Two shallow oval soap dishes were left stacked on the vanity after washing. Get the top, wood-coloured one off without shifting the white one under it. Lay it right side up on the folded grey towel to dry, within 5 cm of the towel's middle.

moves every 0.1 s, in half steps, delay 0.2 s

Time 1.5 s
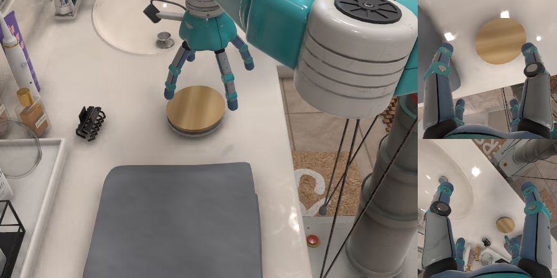C545 R513580477501600500500500400126t500427623i572500623m500572623r428500623e560511530 L496621408500600500452500588126t500573623i573500623m500427623r427500623e532564343

L477548533501486503500
L485538524501490503500
L493522512502492501500
L500508504
hold
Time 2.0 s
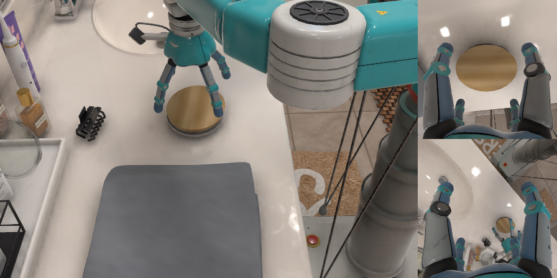C545 R513580477501600500500500400126t500427623i572500623m500572623r428500623e560511530 L489634417500600500440500580126t500573623i573500623m500427623r427500623e526572355

hold
hold
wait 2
R504494500 L503494499
hold
L503494499
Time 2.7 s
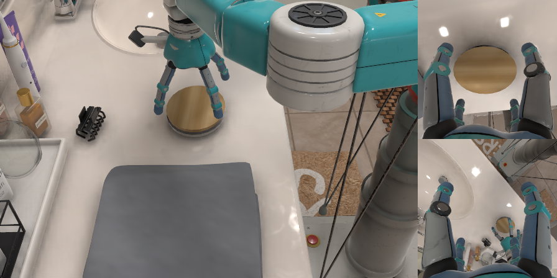C545 R513580477501600500500500400126t500427623i572500623m500572623r428500623e560511530 L489635418500600501439500580126t500573623i573500623m500427623r427500623e526573356

hold
hold
L503512495
L505524492
L507528493
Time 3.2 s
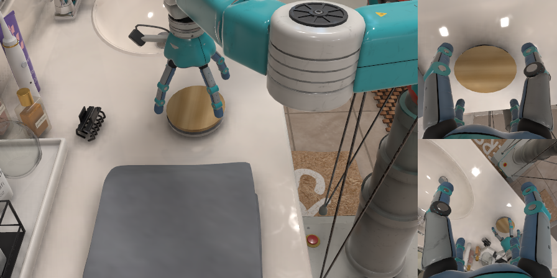C545 R513579477501600500500500400126t500427623i572500623m500572623r428500623e560511530 L489635417500600501440499580126t500573623i573500623m500427623r427500623e526573355

L504524498t500496500i496500500m500504500r504500500
L502518501t500495500i495500500m500505500r505500500
L502512501t500495500i495500500m500505500r505500500
Lt500499501i498500501m500502501r502500501
Lt500495501i492500502m500508502r508500502
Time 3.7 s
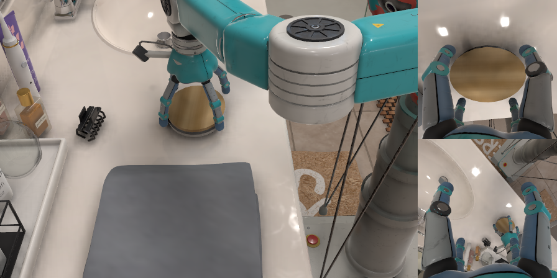C545 R513579477501600500500500400126t500427623i572500623m500572623r428500623e560511530 L490642416500600500440500580123t500568623i568500623m500432623r432500623e526577354

Lt500494500i495500500m500505500r505500500
Lt500490499i491500499m500509499r509500499
Lt500495500i496500499m500508499r501500499
Lt500501501i499500501m500501501r502500501
Lt500497501i493500502m500507502r508500502
